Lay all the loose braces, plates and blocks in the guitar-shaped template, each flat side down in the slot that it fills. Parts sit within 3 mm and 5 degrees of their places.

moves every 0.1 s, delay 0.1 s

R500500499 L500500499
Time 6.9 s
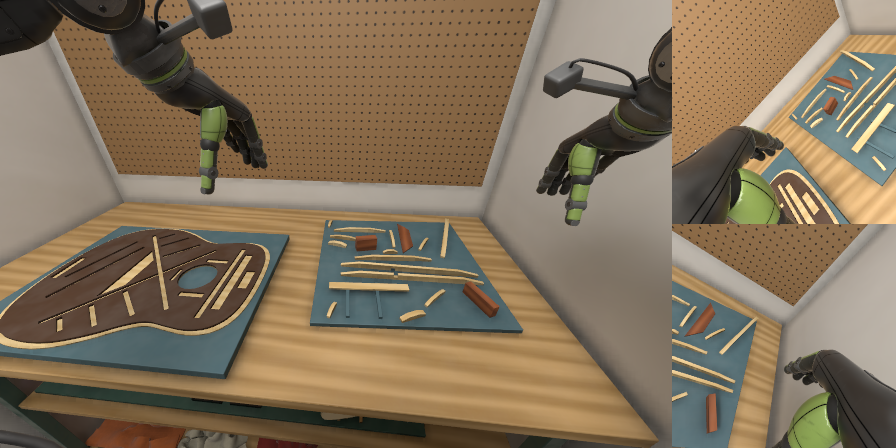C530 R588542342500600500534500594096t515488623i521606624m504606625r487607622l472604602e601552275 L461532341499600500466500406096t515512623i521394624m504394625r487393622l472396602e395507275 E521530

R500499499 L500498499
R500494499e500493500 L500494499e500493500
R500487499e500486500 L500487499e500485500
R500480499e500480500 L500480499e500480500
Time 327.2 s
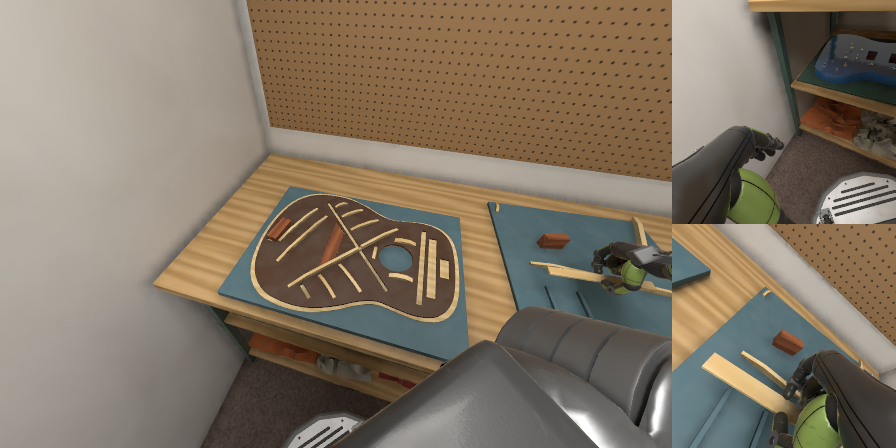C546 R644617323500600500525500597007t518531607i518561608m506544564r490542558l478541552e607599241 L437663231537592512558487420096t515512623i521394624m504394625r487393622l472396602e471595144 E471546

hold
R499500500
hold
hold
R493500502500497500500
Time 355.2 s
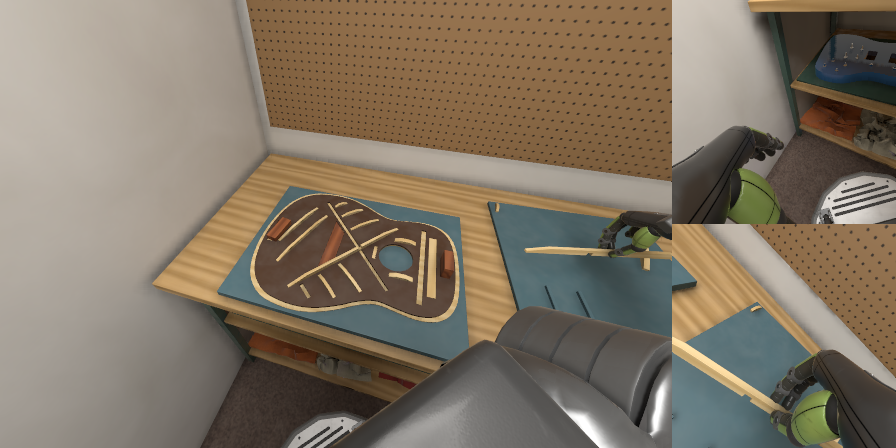C546 R654612339501600501505499600004t515538624i524557625m506558625r490542557l478541552e615590258 L437663231537592512558487420096t515512623i521394624m504394625r487393622l472396602e471595144 E471546

R454501509501481501500
R454501508500481501500
R454500509500481501500
R454500509500481501500i499496498
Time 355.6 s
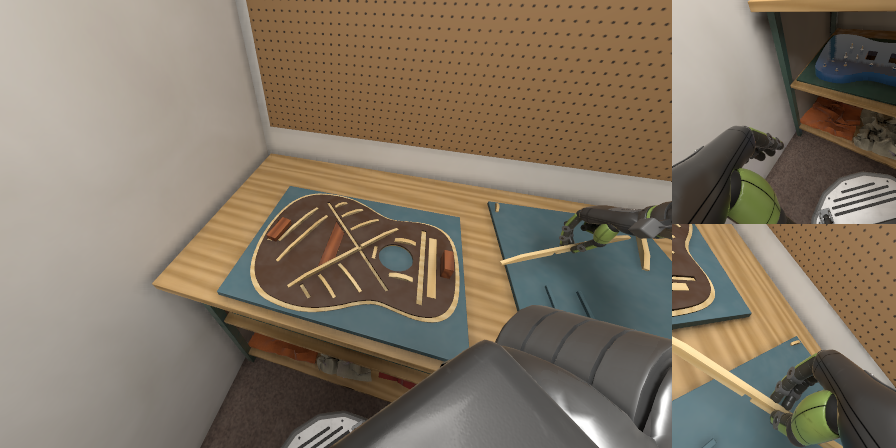C546 R635612343500600502477498597004t515538624i524557625m506558625r490542557l478541552e614593258 L437663231537592512558487420096t515512623i521394624m504394625r487393622l472396602e471595144 E471546

R454500509501481501500e500500505
R455501509501482501500
R455501509500482501500
R455501509500482501500
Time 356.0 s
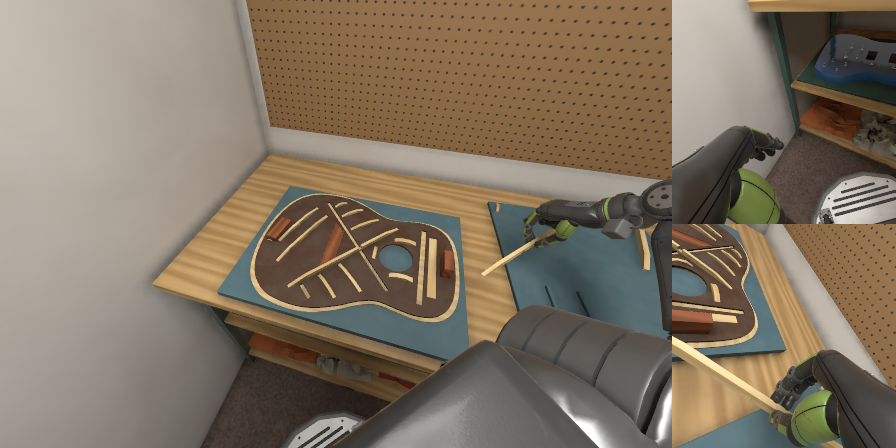C546 R615612347499600503451497587004t515538624i524557625m506558625r490542557l478541552e614593260 L437663231537592512558487420096t515512623i521394624m504394625r487393622l472396602e471595144 E471546

R455501509500481501500
R455501509500481501500
R455501509501482501500
R455501508501482501500
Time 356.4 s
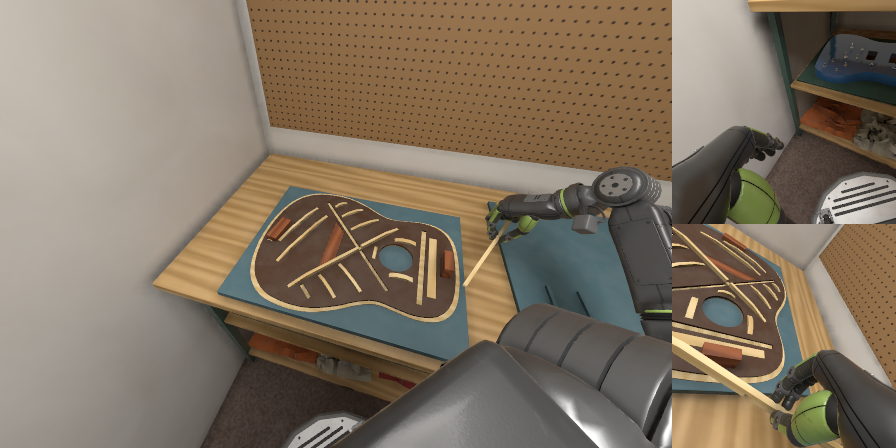C546 R596612351497600503428496570004t515538624i524557625m506558625r490542557l478541552e614592267 L437663231537592512558487420096t515512623i521394624m504394625r487393622l472396602e471595144 E471546

R455501508500481501500
R456500509500482501500
R456501509500482502500
R455501509500482502500
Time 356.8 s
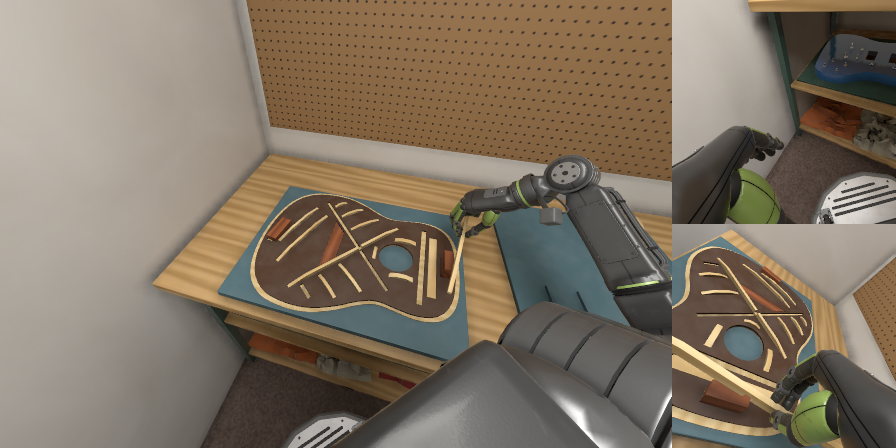C546 R576612355496600502412495547004t515538624i524557625m506558625r490542557l478541552e614589277 L437663231537592512558487420096t515512623i521394624m504394625r487393622l472396602e471595144 E471546

R455501510500482501500
R456500509500482501500e499474533
R461501508500484502500
R465501507500486502500
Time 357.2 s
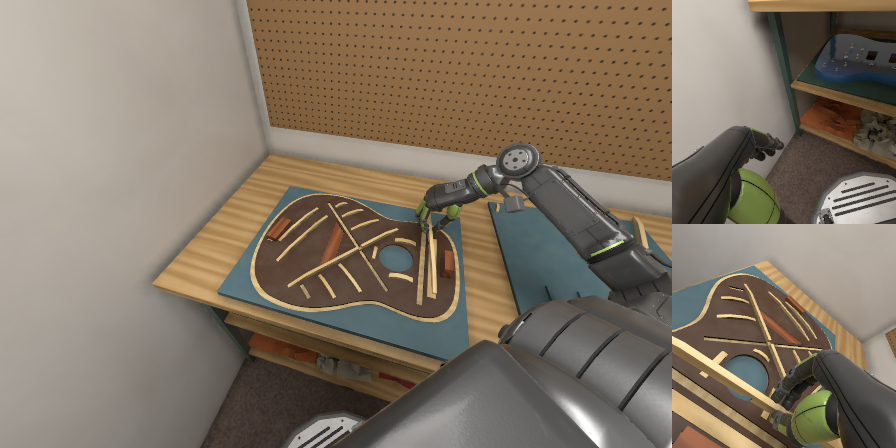C546 R555611359494600500402494518004t515538624i524557625m506558625r490542557l478541552e613577294 L437663231537592512558487420096t515512623i521394624m504394625r487393622l472396602e471595144 E471546

R469501507500487501500
R473501507501489501500e488491524
R475500507501490502500e482514520
R473501506500489502500
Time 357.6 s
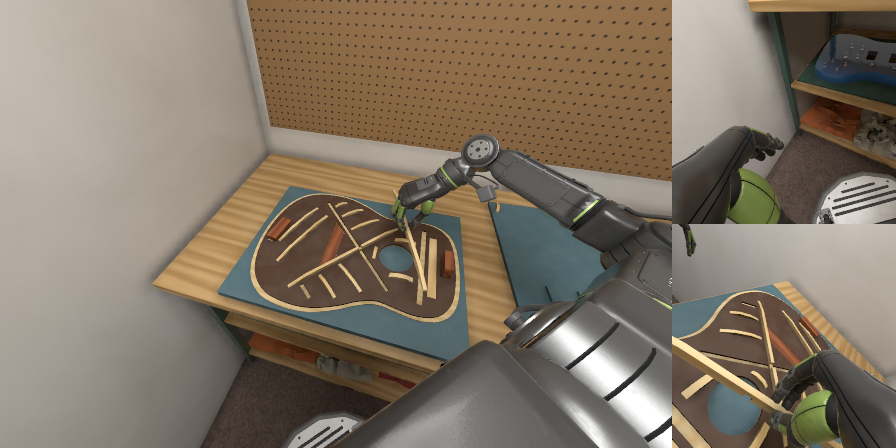C546 R544612361493600499400493501004t515538624i524557625m506558625r490542557l478541552e610571302 L437663231537592512558487420096t515512623i521394624m504394625r487393622l472396602e471595144 E471546

R467501508500487501500
R460502509501484501500
R456504510501482501500
R455507510500482501500
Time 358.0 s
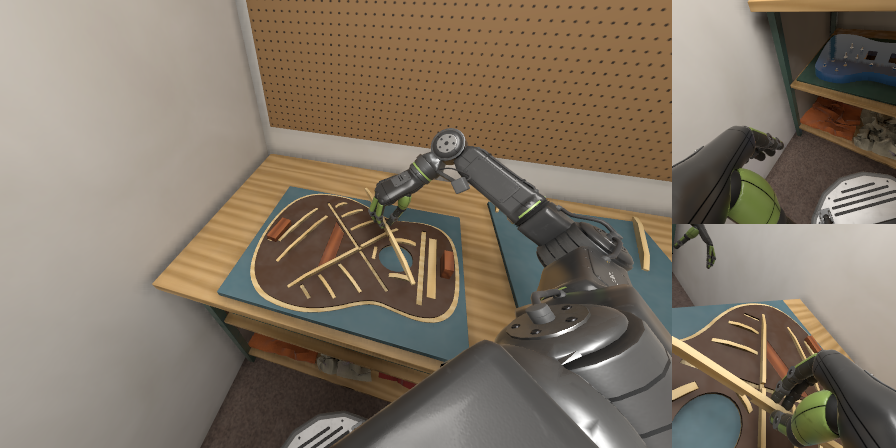C546 R529612364492600498402491481004t515538624i524557625m506558625r490542557l478541552e596582313 L437663231537592512558487420096t515512623i521394624m504394625r487393622l472396602e471595144 E471546

R464514508500485500500
R475523505500490500500
R487524502500495501500
R496519500
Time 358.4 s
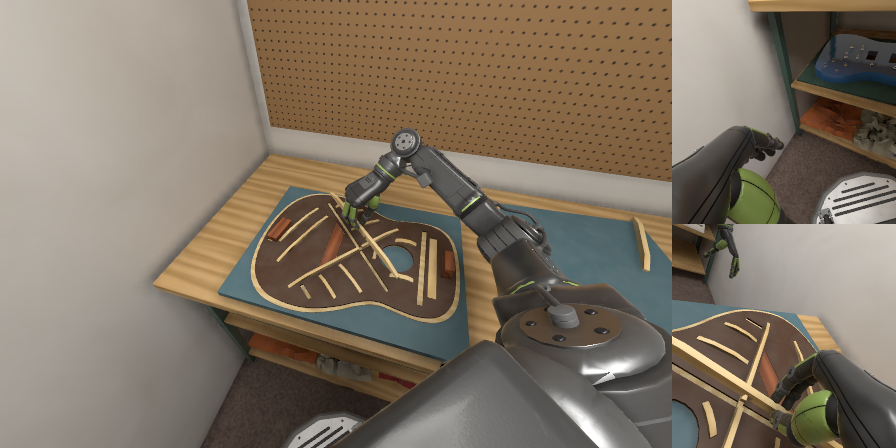C546 R512619370492600495410491458004t515538624i524557625m506558625r490542557l478541552e577589326 L438662233537592512559487420096t515512623i521394624m504394625r487393622l472396602e472595146 E471546

R500511500501500500500
hold
hold
hold
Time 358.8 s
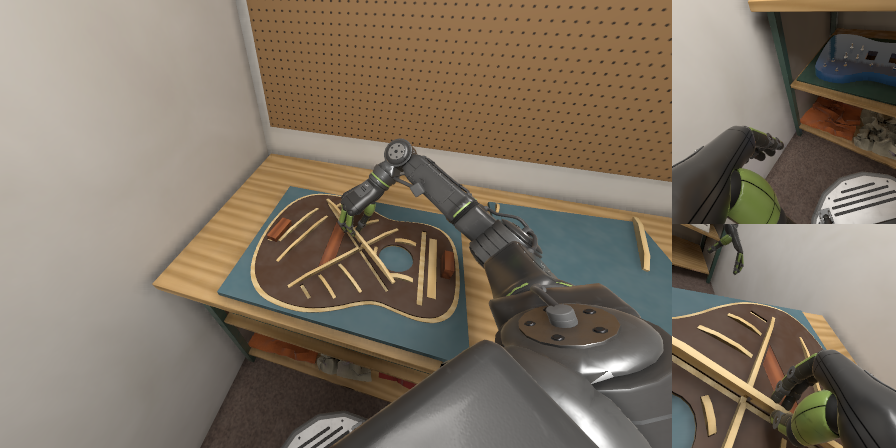C546 R512623368492600496410491458004t515538624i524557625m506558625r490542557l478541552e577590322 L437663231537592512558487420096t515512623i521394624m504394625r487393622l472396602e471595144 E471546

R500501500
hold
hold
R500501499
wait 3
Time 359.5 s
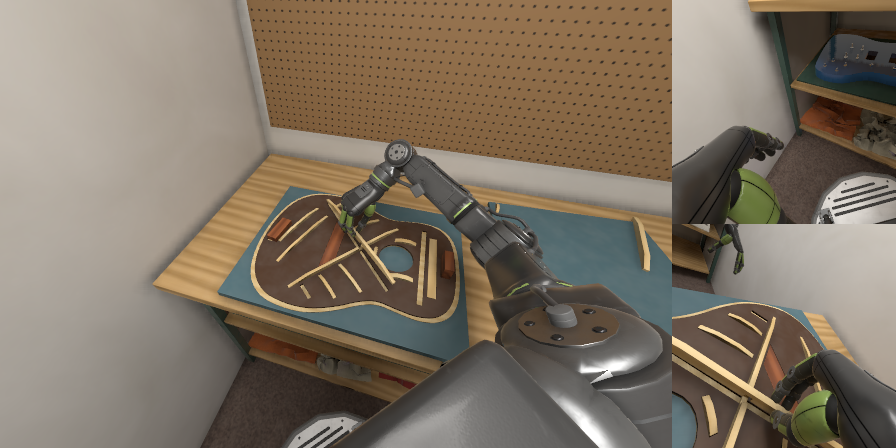C546 R513624367492600496410491458004t515538624i524557625m506558625r490542557l478541552e577590322 L437663231537592512558487420096t515512623i521394624m504394625r487393622l472396602e471595144 E471546

R499500500504501501500
R498499500509502502500
R498499499510503503500
R498500499509503503500
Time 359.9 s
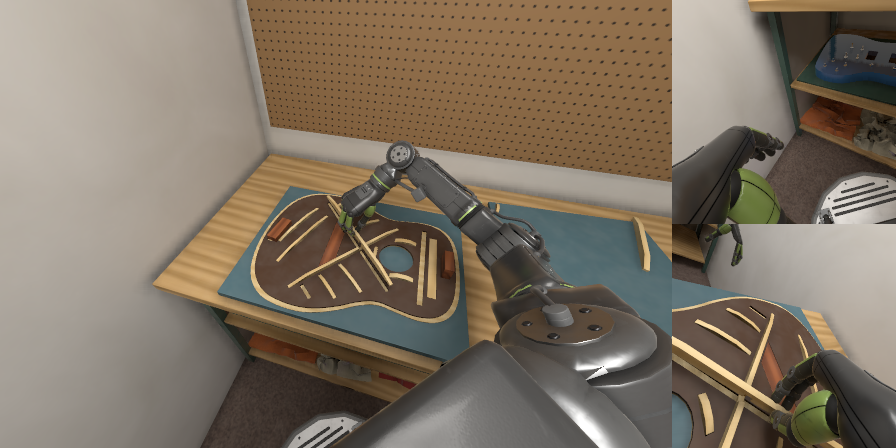C546 R511622370489599506409493459004t515538624i524557625m506558625r490542557l478541552e581590323 L437662233537592512559487420096t515512623i521394624m504394625r487393622l472396602e472595146 E471546

R499501499506501502500
R499502500
R499503500500501500500
R499504500
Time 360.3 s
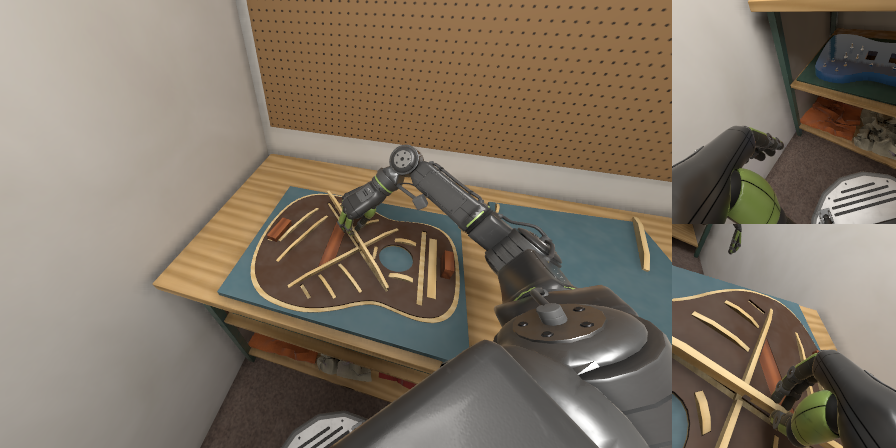C546 R512624368488599511408493461004t515538624i524557625m506558625r490542557l478541552e583591318 L437663231537592512558487420096t515512623i521394624m504394625r487393622l472396602e471595144 E471546

R500504499501499500500
R500503499501498500500
R500502499500500500500
R500501499500502500500
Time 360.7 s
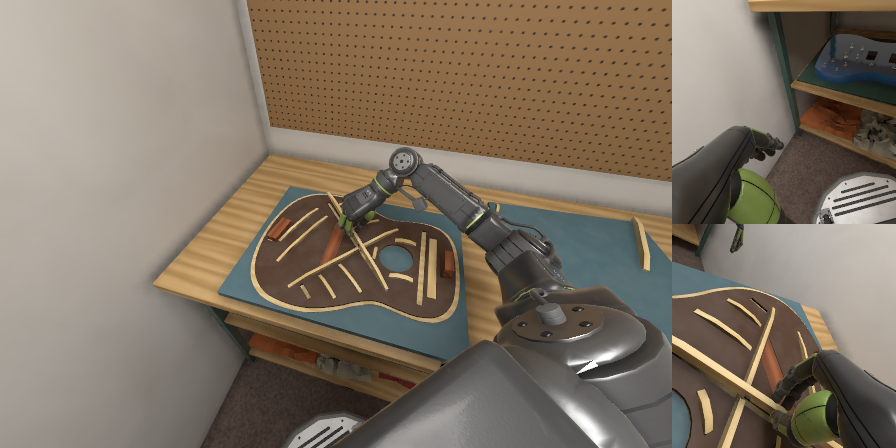C546 R512625368488598512409494460004t515538624i524557625m506557625r490542557l478541552e583592318 L437663231537592512558487420096t515512623i521394624m504394625r487393622l472396602e471595144 E471546

R500501498
R501501498501499500500
hold
hold
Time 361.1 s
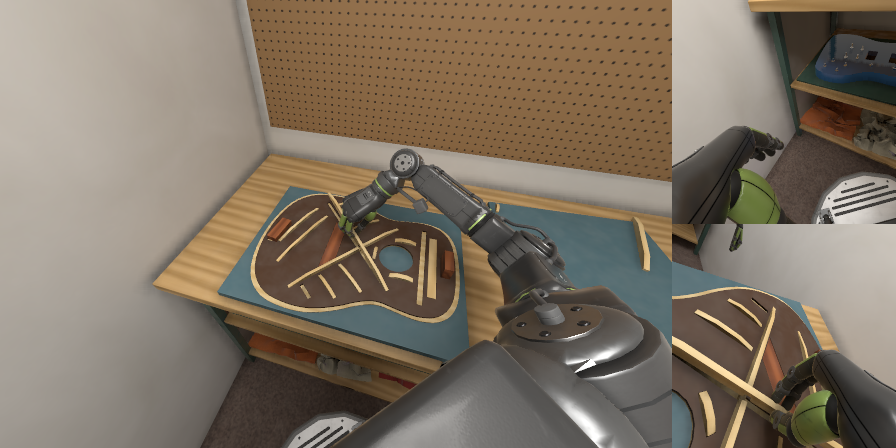C546 R512625367488598513408494460004t515538624i524557625m506557625r490542557l478541552e584592317 L437663231537592512558487420096t515512623i521394624m504394625r487393622l472396602e471595144 E471546

Rt502507498i499497499m500496498
hold
hold
R499501500499500500500
